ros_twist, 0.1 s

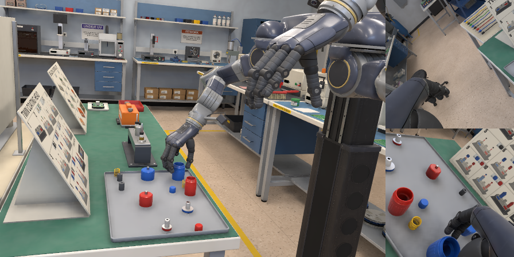R 382 -142 906, 0 0 -100, 94 34 0, 50, tips 15 14 124, 23 79 126, 6 79 125, -10 40 66, -21 39 60. L 361 381 1226, 0 0 -100, -100 0 0, 96, tips 15 12 123, 21 -106 124, 4 -106 125, -13 -107 122, -28 -104 102. Base. Camera 664 867 1314, -29 -92 -26, -96 28 8

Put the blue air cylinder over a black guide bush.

right_twist: {linear: {x: 0.000, y: 0.000, z: 0.000}, angular: {x: 0.00, y: 0.00, z: 0.00}}
right_gripper: {position: 0.043}
right_thumb: {thumb_x: 0.001, thumb_y: 0.026, thumb_z: 0.000}
right_index: {index_x: 0.000, index_y: -0.024, index_z: 0.000}
right_middle: {middle_x: 0.000, middle_y: -0.024, middle_z: 0.000}
right_ring: {ring_x: 0.000, ring_y: 0.000, ring_z: 0.000}
right_little: {little_x: 0.000, little_y: 0.000, little_z: 0.000}
left_twist: {linear: {x: 0.000, y: 0.000, z: 0.000}, angular: {x: 0.00, y: 0.00, z: 0.00}}
left_gripper: {position: 0.096}
left_thumb: {thumb_x: 0.000, thumb_y: 0.000, thumb_z: 0.000}
left_index: {index_x: 0.000, index_y: 0.000, index_z: 0.000}
left_middle: {middle_x: 0.000, middle_y: 0.000, middle_z: 0.000}
left_ring: {ring_x: 0.000, ring_y: 0.000, ring_z: 0.000}
left_little: {little_x: 0.000, little_y: 0.000, little_z: 0.000}
cmd_vel: {linear: {x: 0.000, y: 0.000}, angular: {z: 0.00}}
